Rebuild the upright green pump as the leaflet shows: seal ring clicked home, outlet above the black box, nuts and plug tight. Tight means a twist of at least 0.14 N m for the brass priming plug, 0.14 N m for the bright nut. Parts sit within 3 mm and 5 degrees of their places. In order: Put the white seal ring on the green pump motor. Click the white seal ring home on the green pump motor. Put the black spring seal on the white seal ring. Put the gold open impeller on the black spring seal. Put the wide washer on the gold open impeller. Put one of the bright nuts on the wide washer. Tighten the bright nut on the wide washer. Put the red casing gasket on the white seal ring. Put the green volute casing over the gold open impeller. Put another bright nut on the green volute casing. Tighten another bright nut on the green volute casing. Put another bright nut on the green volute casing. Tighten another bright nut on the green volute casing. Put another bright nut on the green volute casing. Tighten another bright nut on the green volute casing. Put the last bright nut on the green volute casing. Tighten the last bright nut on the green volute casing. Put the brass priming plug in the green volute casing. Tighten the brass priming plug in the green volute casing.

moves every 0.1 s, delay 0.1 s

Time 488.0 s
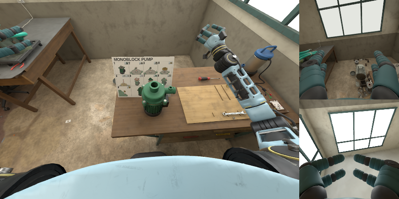C557 R590566395498481598404474493016t519484609i519516610m481516609r481484609e607590267 L388535331489507599599514510112t519566631i519434631m481434631r481566631e388591229

R650647433462555554500e488534448
R621639417464549546500e489525452
R591619413469542537500e491518459
R564592421475533528500e492512468
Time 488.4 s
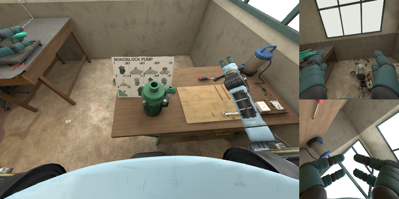C557 R633610373546530584442439554016t519484609i519516610m481516609r481484609e604599251 L388535331489507599599514510112t519566631i519434631m481434631r481566631e388591229

R540563440482523519500e494508478
R522536462488514511500
hold
R504507492
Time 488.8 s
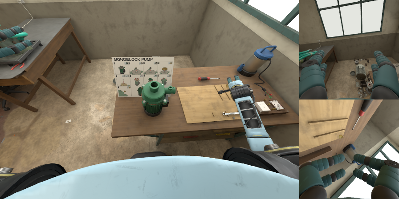C557 R643626358554550568464441572016t519484609i519516610m481516609r481484609e603601245 L388535332489507599599514510112t519566631i519434631m481434631r481566631e388591229

R502502497499502501500
hold
hold
hold
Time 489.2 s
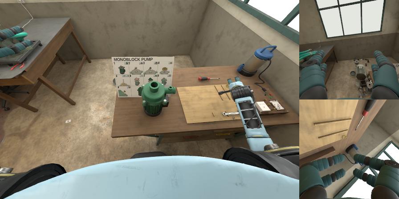C557 R644627357554551566465442574016t519484609i519516610m481516609r481484609e603601245 L388535332489507599599514510112t519566631i519434631m481434631r481566631e388591229

hold
hold
R499500499
hold
hold
R499499499
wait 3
R504505487493500505500
R508511474486500511500
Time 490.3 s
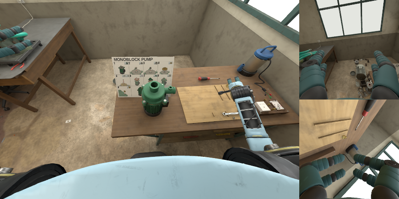C557 R643627357554552566466442574016t519484609i519516610m481516609r481484609e603601245 L388535332489507599599514510112t519566631i519434631m481434631r481566631e388591229

R512518460478500518500
R515522451472500523500
R516525446468500526500
R516526443466500527500
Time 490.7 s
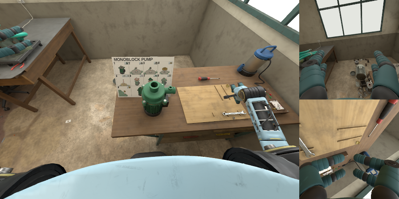C557 R648635343540578548477458588016t519484609i519516610m481516609r481484609e611594241 L388535332489507599599514510112t519566631i519434631m481434631r481566631e388591229

R516526444467499527500
R515525447468499526500
R514525452472500524500
R512526459476500520500
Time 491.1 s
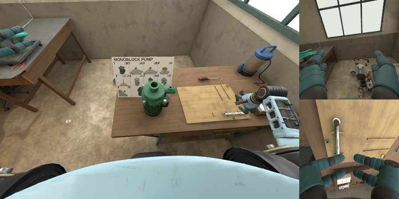C557 R652643327519596522484481597016t519484609i519516610m481516609r481484609e615589243 L388535332489507599599514510112t519566631i519434631m481434631r481566631e388591229

R509529468482500516500
R506530477487500511500
R503528486492500506500
R501523492
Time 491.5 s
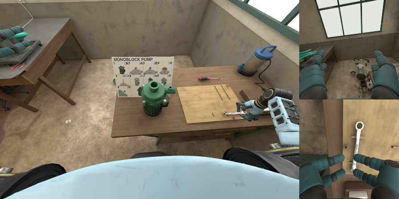C557 R654654317501600502486498599016t519484609i519516610m481516609r481484609e615586251 L388535332489507599599514510112t519566631i519434631m481434631r481566631e388591229

R500515496498500501500
hold
hold
hold
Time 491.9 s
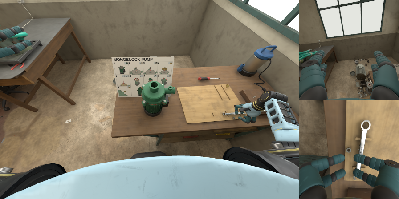C557 R654658316500600500486500599016t519484609i519516610m481516609r481484609e615587252 L388535332489507599599514510112t519566631i519434631m481434631r481566631e388591229

hold
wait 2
R500509499500501500500t500501500i500498499m500499500r500501500
R500517499t500503498i500496497m500496498r500504498
R499521500t500501500i500499499m500499500r500501500
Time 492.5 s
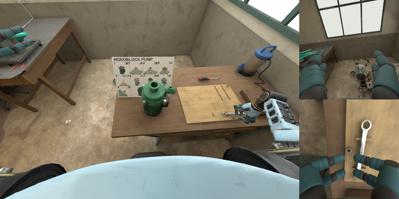C557 R654659316500600500486500599015t519484609i519516609m481516609r481485609e615587253 L388535332489507599599514510112t519566631i519434631m481434631r481566631e388591229

R499519500t500502499i500497499m500497499r500503499
R499516500t500500501i500500501m500499500r500500501
R500512499t500502499i500497499m500497499r500503499
Rt500501500i500500501m500499500r500500501
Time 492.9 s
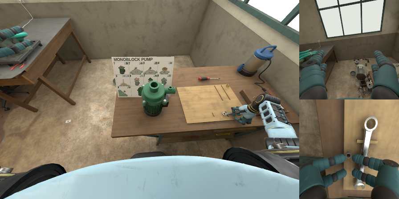C557 R654665316499600499487500599011t519486609i519513608m481513608r481487608e613589255 L388535332489507599599514510112t519566631i519434631m481434631r481566631e388591229

Rt500502499i500497499m500498500r500503499
Rt500502499i500497499m500498500r500503499
R500502499m500499501
Rt500502499i500498499m500499500r500502499
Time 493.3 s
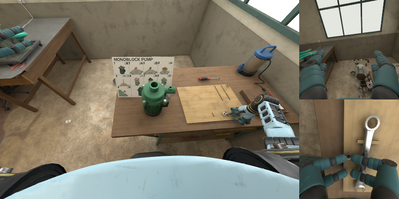C557 R654666316500600500487500599005t519488607i519510607m481509606r481490607e612589256 L388535332489507599599514510112t519566631i519434631m481434631r481566631e388591229

Rt500502500m500499501r500502499
Ri500498500
hold
Rm500499500r500501500
Rt500502500r500501500
R500500499i500498499
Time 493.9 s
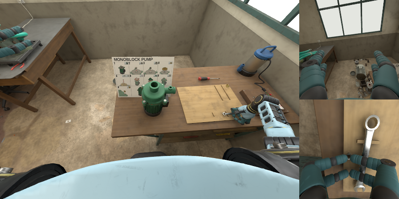C557 R654666316500600500487500599004t519490607i519510607m481508607r481492607e612589257 L388535332489507599599514510112t519566631i519434631m481434631r481566631e388591229

hold
hold
R500500499
hold
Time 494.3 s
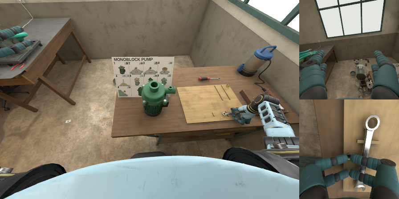C557 R654666316500600500487500599003t519490608i519510608m481507607r481492607e612589257 L388535332489507599599514510112t519566631i519434631m481434631r481566631e388591229

R500499499
R500495499
R500491499
R500487499
R499485499t500502499i500497499m500499500r500502500
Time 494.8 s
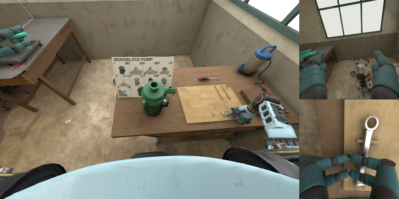C557 R654665316500600500487500599003t519490608i519510608m481507607r481492607e612589256 L388535332489507599599514510112t519566631i519434631m481434631r481566631e388591229

R499484499
R499485499
R500489499i500496498
Rm500498500
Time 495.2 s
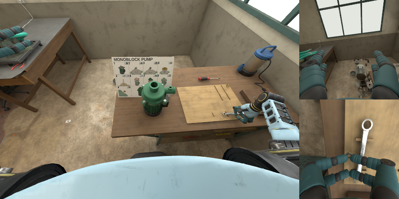C557 R654660316500600500487500599003t519490608i519510608m481507607r481493607e614588253 L388535332489507599599514510112t519566631i519434631m481434631r481566631e388591229

hold
hold
hold
R499491500500499500500
R499482500500497500500
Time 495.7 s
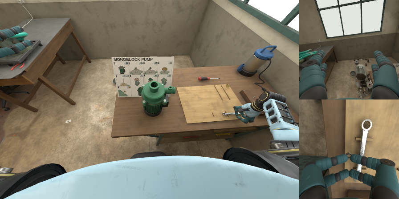C557 R654659316500600500487500599003t519490608i519509608m481507608r481493607e614587253 L388535332489507599599514510112t519566631i519434631m481434631r481566631e388591229

R495468501500494500500
R488458502500492500500
R478452505500490500500
R468450508500488500500
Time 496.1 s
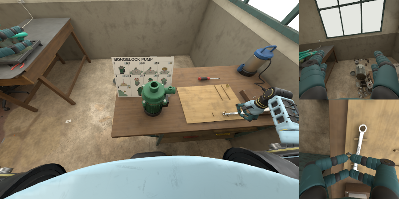C557 R651647317500600500479500598003t519490608i519509608m481507608r481493607e617585249 L388535332489507599599514510112t519566631i519434631m481434631r481566631e388591229

R459452511500488500500
R453455512500488501500
R449459513500488501500
R447461514500488501500
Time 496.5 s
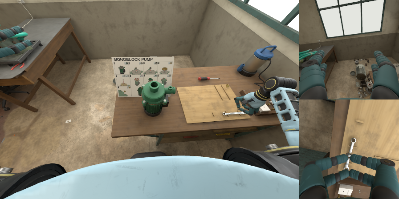C557 R640635321501600500468500595003t519490608i519509608m481507608r481493607e618583247 L388535332489507599599514510112t519566631i519434631m481434631r481566631e388591229

R446462514500488501500e505489511
R446462515500488501500e511476512
R446463515500488501500e513469516
R446463514499488501500e512465520
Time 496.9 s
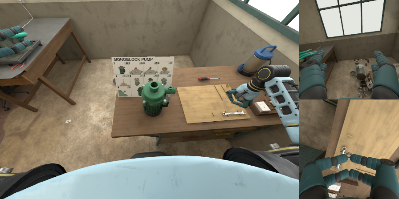C557 R621621327501600501455500589003t519490608i519509608m481507608r481493607e621577251 L388535332489507599598514510112t519566631i519434631m481434631r481566631e388591229

R445465514499488501500e506474524
R445465514500489501500e501480528
R444467514500489502500e496489530
R444468515500489502500e491494535
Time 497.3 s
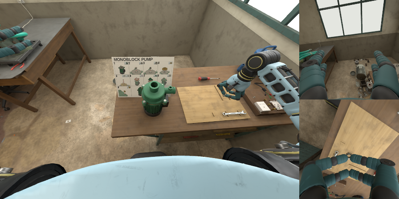C557 R604611332501600500444501583003t519490608i519509608m481507608r481493607e622570259 L388535332489507599598514510112t519566631i519434631m481434631r481566631e388591229

R443471516500488502500e488495538
R441473517500488501500e485493541
R440475517500488501500e482492542
R439476517501488501500e479490543
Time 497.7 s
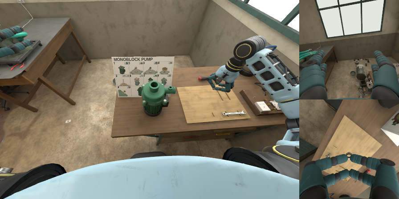C557 R586602337500600499434501575003t519490609i519510608m481507608r481493607e618568271 L388535331489507599598514510112t519566631i519434631m481434631r481566631e388591229

R439478517501488501500e477487543
R438479517501488500500e474484543
R438480517500488500500e472479542
R438481517500488500500e469475541
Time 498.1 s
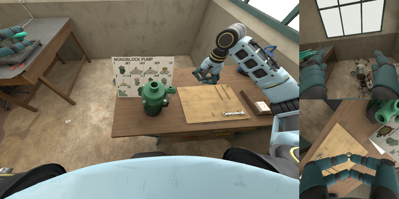C557 R567596343500600500425501566003t519490609i519510608m481507608r481493607e610564285 L388535331489507599598514510112t519566631i519434631m481434631r481566631e388591229

R439482517501488501500e467471539
R439483517501489501500e464473536
R439484518501489501500e459472535
R438487518501489500500e455478532
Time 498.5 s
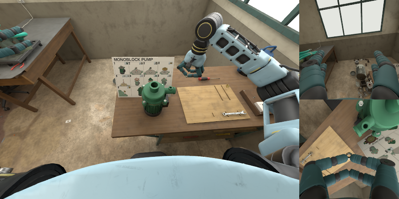C557 R547591349500600499417501556003t519490609i519510608m481507608r481493607e600556297 L388535331489507599599514510112t519566631i519434631m481434631r481566631e389591229

R438494518501488500500e451485529
R441504517501489500500e451494524
R451521513501491501500e461504516
R464536510501493501500
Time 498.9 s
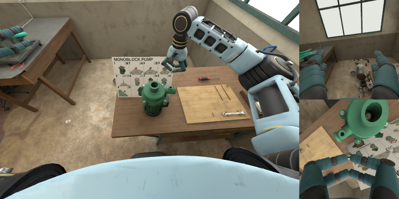C557 R531590354501600499412501547003t519490609i519510608m481507608r481493607e588552304 L388535331489507599599514510112t519566631i519434631m481434631r481566631e389591229

R479544505
R490544502
R497537500
R500529499
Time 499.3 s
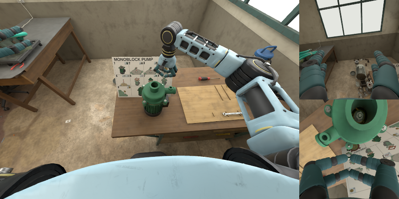C557 R524604356501600499409501542003t519490609i519510608m481507608r481493607e581558306 L388535331489507599599514510112t519566631i519434631m481434631r481566631e389591229

R500518499
R501509499
hold
hold
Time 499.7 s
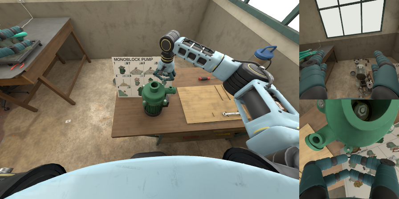C557 R523609356500600500409500542003t519490609i519510608m481507608r481493607e581560306 L388535331489507599599514510112t519566631i519434631m481434631r481566631e389591229

hold
hold
hold
hold
R502500499
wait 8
R501506498499500502500
R501512498497499503500
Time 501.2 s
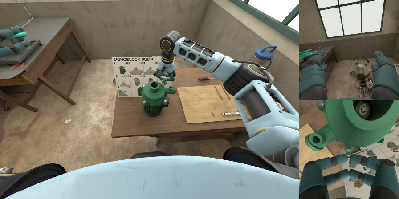C557 R524609356500600500409500542003t519490609i519510608m481507608r481493607e581560305 L388535331489507599599514510112t519566631i519434631m481434631r481566631e389591229

R502515498
R502514499
R501512499499500501500
R501510499
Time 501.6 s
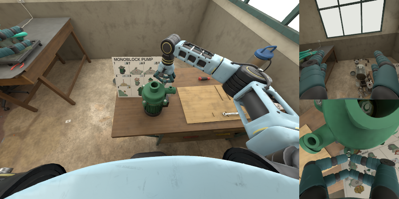C557 R524614356498600497409499542003t519490609i519510608m481507608r481493607e581562305 L388535331489507599599514510112t519566631i519434631m481434631r481566631e389591229

R501507499
R501504499
R501503499
R501503499
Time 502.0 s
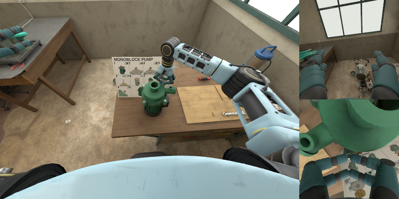C557 R524616356497600497409499542003t519490609i519510608m481507608r481493607e581563305 L388535331489507599599514510112t519566631i519434631m481434631r481566631e389591229

hold
R501502499
R501502499
R501502498
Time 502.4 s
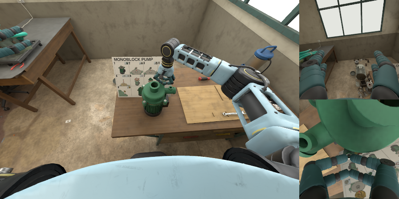C557 R524617356497600497409499542003t519490609i519510608m481507608r481493607e581563305 L388535331489507599599514510112t519566631i519434631m481434631r481566631e389591229

R501502498
R501502499
hold
hold
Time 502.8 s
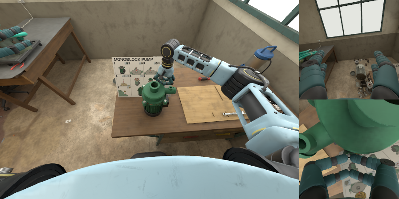C557 R524617356497600497409499542003t519490608i519510608m481507608r481493607e581564305 L388535331489507599599514510112t519566631i519434631m481434631r481566631e389591229

hold
R502501498498507499500t500503498i500494496m500498498r500503498
R503501497495515499500t500505498i500492495m500495497r500505497
R503501496492522497500t500505497i500492494m500495496r500505496
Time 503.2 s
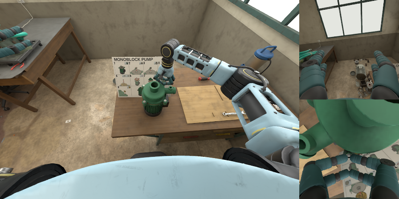C557 R524618356498600496411500545003t519490608i519509608m481506607r481493607e581564305 L388535331489507599599514510112t519566631i519434631m481434631r481566631e389591229

R504501496491526496500
R504501495490528495500
R504500495490530495500e488498504
R504500495490530494500e487497504
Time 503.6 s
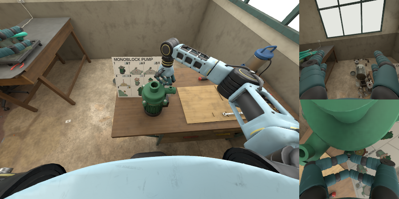C557 R525618355499599486426509567003t519490609i519509608m481506607r481494607e578564305 L388535331489507599599514510112t519566631i519434631m481434631r481566631e389591229

R504500495490529493500
R503499495491527493500
R503499495492524493500
R503499496494520494500
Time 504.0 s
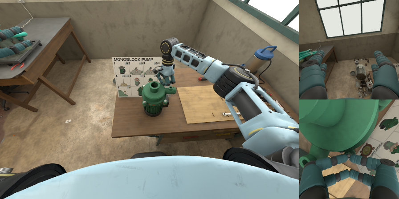C557 R526618353500597475455523586003t519490610i519509607m481506607r481494607e573564306 L388535331489507599599514510112t519566631i519434631m481434631r481566631e389591228

R503499496495516495500t500505497i500495498m500497498r500503498
R502499497497510496500t500502498i500498499m500499499r500501499
R502499498498502499500t500499500i500501500m500501500r500499500
R500500501499483505500t500497500i500503501m500502500r500498500
